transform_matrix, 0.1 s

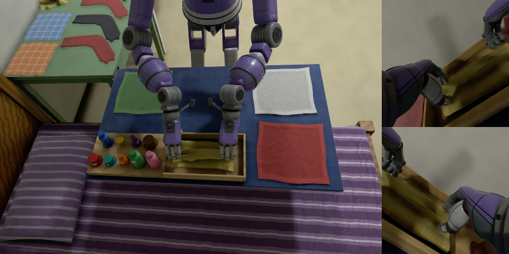R 629 -99 44, 21 2 -98, 98 4 21, 39, tips 15 20 124, 21 73 125, 4 73 125, -13 74 121. L 625 84 44, 21 -1 -98, -98 6 -21, 39, tips 15 -20 124, 21 -74 125, 4 -74 125, -13 -74 122. Base. Camera 1073 119 992, -50 -16 -85, -9 99 -13
right matrix: -0.047 0.978 0.206 0.629 0.999 0.045 0.015 -0.099 0.006 0.206 -0.979 0.044; gripper: 0.039; thumb: 0.015 0.020 0.124; index: 0.021 0.073 0.125; middle: 0.004 0.073 0.125; ring: -0.013 0.074 0.121
left matrix: -0.058 -0.977 0.207 0.625 -0.998 0.057 -0.011 0.084 -0.001 -0.207 -0.978 0.044; gripper: 0.039; thumb: 0.015 -0.020 0.124; index: 0.021 -0.074 0.125; middle: 0.004 -0.074 0.125; ring: -0.013 -0.074 0.122
base: 0.000 0.000 0.000

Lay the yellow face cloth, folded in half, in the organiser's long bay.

right matrix: -0.047 0.978 0.205 0.630 0.999 0.045 0.016 -0.098 0.006 0.206 -0.979 0.045; gripper: 0.043; thumb: 0.015 0.017 0.124; index: 0.021 0.077 0.125; middle: 0.004 0.077 0.125; ring: -0.013 0.077 0.121
left matrix: -0.058 -0.977 0.207 0.625 -0.998 0.057 -0.011 0.084 -0.001 -0.207 -0.978 0.045; gripper: 0.043; thumb: 0.015 -0.017 0.124; index: 0.021 -0.077 0.126; middle: 0.004 -0.077 0.125; ring: -0.013 -0.078 0.122
